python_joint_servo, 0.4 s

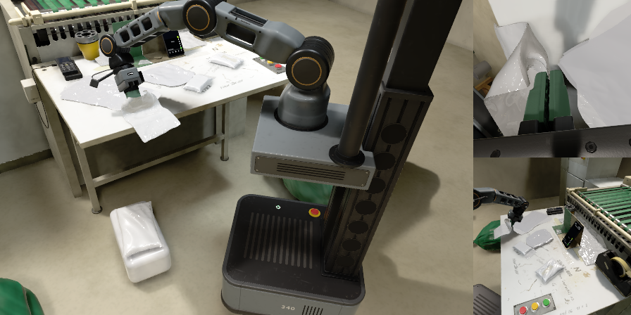R joints 10 67 54 19 89 -61, 583 -30 768, -41 41 -82, 58 -58 -58, 2. Torso joints 413. Camera 118 931 1376, 10 -77 -62, -99 -17 4
arm.servo_j([0.175, 1.177, 0.936, 0.335, 1.553, -1.059])
arm.gripper.move(0.002)
torso.move(0.413)

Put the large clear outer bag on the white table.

arm.servo_j([0.172, 1.171, 0.947, 0.336, 1.548, -1.058])
arm.gripper.move(0.000)
